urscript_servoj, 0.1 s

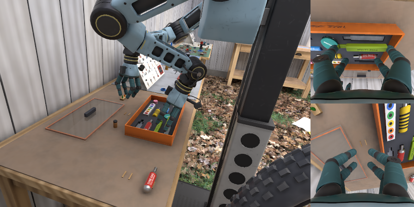R joints 49 19 -81 95 -129 79 89, 393 12 100, 3 13 -99, -96 27 0, 25, tips 18 -20 131, 19 21 131, -19 21 131, -19 -21 131. L joints 71 5 -142 128 -153 85 -118, 192 78 64, 35 3 -94, -9 100 0, 106, tips 19 60 131, 19 -62 131, -19 -43 133, -19 40 133. Torso joints 801. Base. Camera 36 707 422, 28 -86 -42, -94 -34 8
servoj([0.8503, 0.3382, -1.4144, 1.6511, -2.2466, 1.3846, 1.5493]) # right
rq_move(198) # right
set_thumb([0.018, -0.020, 0.131]) # right
set_index([0.019, 0.021, 0.131]) # right
set_middle([-0.019, 0.021, 0.131]) # right
set_ring([-0.019, -0.021, 0.131]) # right
servoj([1.2323, 0.0825, -2.4822, 2.2293, -2.6700, 1.4784, -2.0613]) # left
rq_move(14) # left
set_thumb([0.019, 0.060, 0.131]) # left
set_index([0.019, -0.062, 0.131]) # left
set_middle([-0.019, -0.043, 0.133]) # left
set_ring([-0.019, 0.040, 0.133]) # left
set_torso([0.801])
set_base([0.000, 0.000, 0.0000])

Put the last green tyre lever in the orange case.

rq_move(199) # right
set_index([0.019, 0.020, 0.131]) # right
servoj([1.2091, 0.0709, -2.5045, 2.1858, -2.6900, 1.4491, -2.0646]) # left
rq_move(48) # left
set_thumb([0.019, 0.054, 0.133]) # left
set_index([0.019, -0.049, 0.134]) # left
set_middle([-0.019, -0.045, 0.133]) # left
set_ring([-0.019, 0.044, 0.133]) # left
set_base([0.000, 0.000, 0.0001])
